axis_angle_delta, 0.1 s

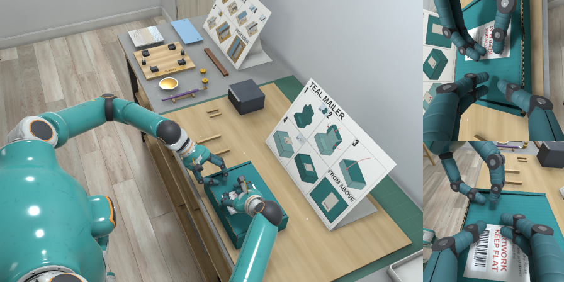R 549 10 107, -2 80 -60, 99 10 9, 21, tips 0 -20 146, 12 19 147, -12 18 146. L 531 74 107, 52 -42 -74, -82 1 -58, 12, tips 0 15 145, 12 -15 147, -12 -15 146. Base. Camera 211 -592 1091, 27 62 -74, 92 -40 0

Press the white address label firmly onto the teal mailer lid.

right position: 3.5 -0.1 -0.1; gripper: 2.1; thumb: 0.0 0.0 0.0; index: 0.0 0.0 0.0; middle: 0.0 0.0 0.0
left position: 0.0 0.1 -0.4; rotation: 0.43 0.89 0.16 0.4; gripper: 2.1; thumb: 0.0 0.9 0.3; index: 0.0 0.0 0.0; middle: 0.0 0.0 0.0
base: 0.0 0.0 0.0
